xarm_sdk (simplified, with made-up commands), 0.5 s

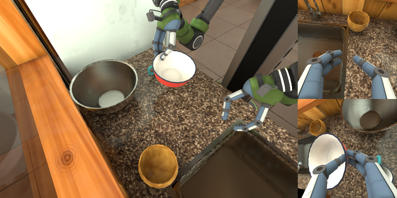R 637 -94 1024, 48 26 -84, 1 -96 -29, 0, tips 0 -9 144, 12 5 146, -12 5 146. L 618 220 963, 67 0 -74, 0 -100 0, 28, tips 0 23 145, 12 -22 146, -12 -22 146. Camera 936 261 1374, -33 -51 -80, -81 59 -4
right.set_servo_cartesian([637.4, -94.3, 1024.2, -161.2, -27.2, -8.4])
right.set_gripper_position(0)
right.move_thumb(0.0, -9.1, 143.9)
right.move_index(11.5, 4.8, 146.0)
right.move_middle(-11.5, 5.2, 145.7)
left.set_servo_cartesian([617.8, 219.7, 963.0, 179.9, -42.1, 0.0])
left.set_gripper_position(186)
left.move_thumb(0.0, 22.9, 145.0)
left.move_index(11.5, -21.9, 146.4)
left.move_middle(-11.5, -21.9, 146.4)

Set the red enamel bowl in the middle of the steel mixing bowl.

right.set_servo_cartesian([748.9, -164.9, 1062.5, -168.2, -28.3, -6.5])
right.move_thumb(0.0, 13.0, 131.8)
right.move_index(11.5, -14.7, 135.8)
right.move_middle(-11.5, -13.9, 135.6)
left.set_servo_cartesian([617.6, 219.7, 963.1, 179.9, -42.1, 0.0])
left.set_gripper_position(187)
left.move_thumb(0.0, 23.2, 145.1)
left.move_index(11.5, -22.3, 146.2)
left.move_middle(-11.5, -22.3, 146.2)
